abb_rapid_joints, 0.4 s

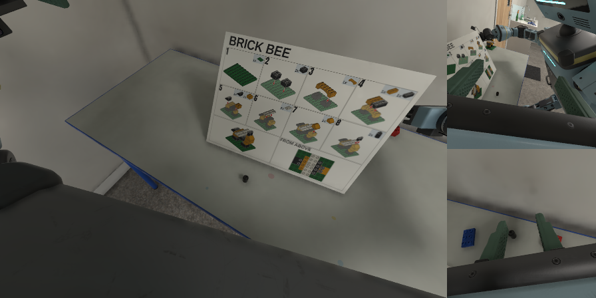R joints 112 66 -89 92 -121 27 30, 694 -392 100, 82 20 -54, 23 -97 0, 43. L joints 66 52 16 105 -32 95 -36, 377 323 369, -13 -99 -7, -99 13 0, 110. Torso joints 313. Base. Camera 210 18 449, 52 14 -84, 26 -97 0
T_ROB_R: MoveAbsJ [112.0,65.8,-89.0,92.3,-120.6,26.8,30.4], vmax, fine, tool0;
T_ROB_R: g_MoveTo 43.3;
T_ROB_L: MoveAbsJ [65.7,52.0,15.8,105.4,-32.4,95.0,-35.9], vmax, fine, tool0;
T_ROB_L: g_MoveTo 110.0;
Set_torso [312.6];
Set_base [0.0,0.0,0.0];

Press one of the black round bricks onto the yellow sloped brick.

T_ROB_R: MoveAbsJ [109.8,59.7,-91.2,86.1,-110.9,20.6,17.4], vmax, fine, tool0;
T_ROB_L: MoveAbsJ [65.7,52.0,15.9,105.4,-32.4,95.0,-36.0], vmax, fine, tool0;
Set_base [-0.1,-0.2,0.0];
